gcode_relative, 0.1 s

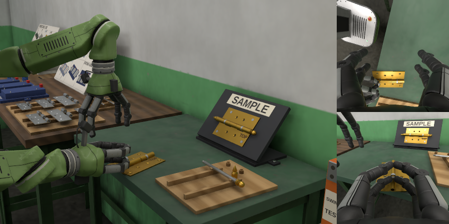R 410 -74 41, 94 30 -18, 31 -95 1, 0, tips 18 -5 146, 18 8 146, -18 9 145, -18 -9 146. L 431 70 72, 0 0 -100, 96 28 0, 104, tips 18 60 147, 18 -60 147, -18 -60 147, -18 60 147. Base. Camera 25 -913 415, 50 82 -28, 85 -53 0

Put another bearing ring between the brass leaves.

T1 G91 G1 X-0.2 Y-0.2 Z-0.7
T2 G91 G1 X0.0 Y0.0 Z0.0 A0.0 B0.0 C0.0 S104.6
